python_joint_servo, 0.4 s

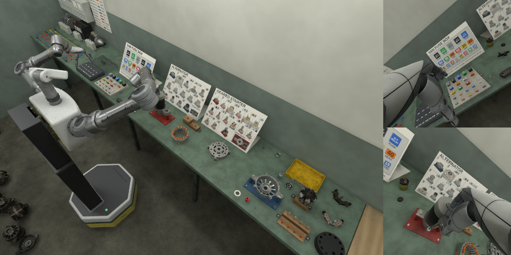R joints 116 67 -105 112 -102 60 -103, 593 -169 233, 0 0 -100, 100 -6 0, 0, tips 18 40 122, 19 62 123, 7 47 78, -11 44 69. L joints -10 85 43 138 87 -89 42, 432 457 305, 0 0 -100, -100 0 0, 104, tips 9 10 133, 25 -112 135, 6 -113 135, -11 -113 131. Torso joints 702. Base. Camera -96 -1156 1254, 49 44 -76, 68 -73 2
right.servo_j([2.017, 1.164, -1.829, 1.953, -1.783, 1.051, -1.791])
right.gripper.move(0.000)
right.move_thumb(0.018, 0.040, 0.122)
right.move_index(0.019, 0.062, 0.123)
right.move_middle(0.007, 0.047, 0.078)
right.move_ring(-0.011, 0.044, 0.069)
left.servo_j([-0.167, 1.489, 0.758, 2.405, 1.515, -1.553, 0.740])
left.gripper.move(0.104)
left.move_thumb(0.009, 0.010, 0.133)
left.move_index(0.025, -0.112, 0.135)
left.move_middle(0.006, -0.113, 0.135)
left.move_ring(-0.011, -0.113, 0.131)
torso.move(0.702)
base.move(0.000, 0.000, 0.000)

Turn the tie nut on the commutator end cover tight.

right.servo_j([2.076, 0.984, -1.879, 1.865, -1.707, 1.370, -1.258])
right.move_thumb(0.018, 0.049, 0.119)
right.move_index(0.021, 0.053, 0.119)
right.move_middle(0.007, 0.047, 0.073)
right.move_ring(-0.011, 0.043, 0.065)
left.servo_j([-0.166, 1.490, 0.756, 2.405, 1.515, -1.552, 0.740])
